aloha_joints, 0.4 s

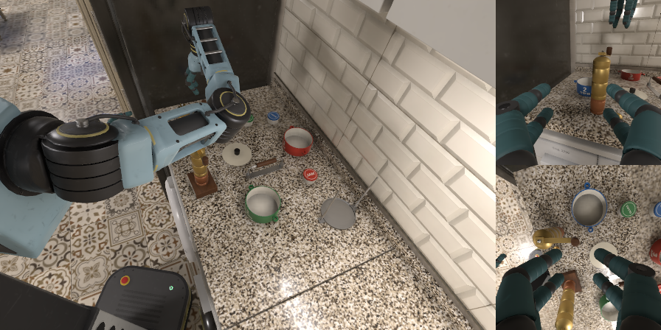R joints 65 37 -53 75 -116 98 -79, 586 -260 277, 10 4 -99, 29 -96 -1, 40, tips 19 -28 131, 19 28 131, -19 28 131, -19 -28 131. L joints 8 21 -48 81 16 18 95, 506 -14 136, 73 -68 0, -68 -73 0, 69, tips 19 43 131, 19 -43 131, -19 -43 131, -19 43 131. Torso joints 916. Base. Camera -125 -474 813, 61 4 -79, 13 -99 5
[0.140, 0.373, -0.836, 1.420, 0.272, 0.316, 1.665, 0.62, 0.019, 0.043, 0.131, 0.019, -0.043, 0.131, -0.019, -0.043, 0.131, -0.019, 0.043, 0.131, 1.137, 0.652, -0.917, 1.315, -2.026, 1.717, -1.381, 0.35, 0.019, -0.028, 0.131, 0.019, 0.028, 0.131, -0.019, 0.028, 0.131, -0.019, -0.028, 0.131, 0.916, 0.000, 0.000, 0.000]

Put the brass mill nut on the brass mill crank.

[0.146, 0.377, -0.839, 1.415, 0.274, 0.321, 1.672, 0.62, 0.019, 0.042, 0.131, 0.019, -0.044, 0.131, -0.019, -0.043, 0.131, -0.019, 0.042, 0.131, 1.142, 0.643, -0.920, 1.305, -2.030, 1.717, -1.381, 0.36, 0.019, -0.028, 0.131, 0.019, 0.028, 0.131, -0.019, 0.028, 0.131, -0.019, -0.028, 0.131, 0.916, 0.020, 0.046, -0.118]
